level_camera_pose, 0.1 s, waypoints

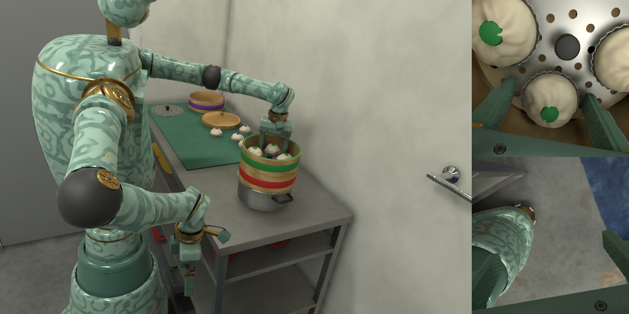R -55 686 632, -1 100 -1, 19 0 -98, 110. L 190 553 1103, 2 100 0, -97 2 26, 72. Base. Camera 1579, 5 47 88, 99 -10 0
R486672408499600499519500402110 L547638526502600500403502526072 B500500500

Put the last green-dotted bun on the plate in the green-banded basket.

R486671408500600500518500402110 L547628526502600500403502526072
